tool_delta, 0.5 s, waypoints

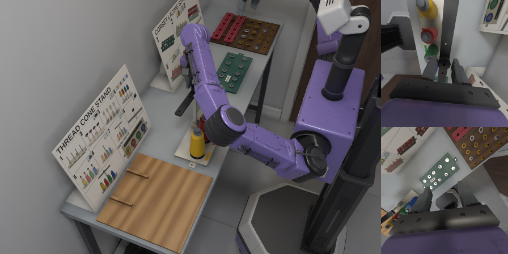R 225 820 1367, -10 99 14, 79 0 61, 64. L 13 904 997, 0 100 0, -86 0 52, 37. Base. Camera 1131, 0 75 66, 100 0 0

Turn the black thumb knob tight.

R500500500 L500499500500500423500 B500500500
